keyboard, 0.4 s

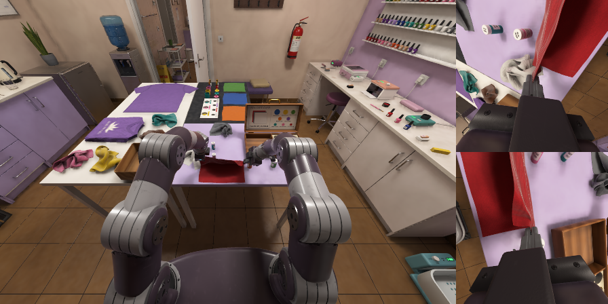R 108 663 585, -36 85 39, 0 -42 91, 2. L -151 619 576, -14 90 41, 0 42 -91, 2. Base. Camera 1541, 0 71 70, 100 0 0

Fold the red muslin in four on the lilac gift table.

R> a1 f15 s14 i1 L> f23 s20 i1 x2
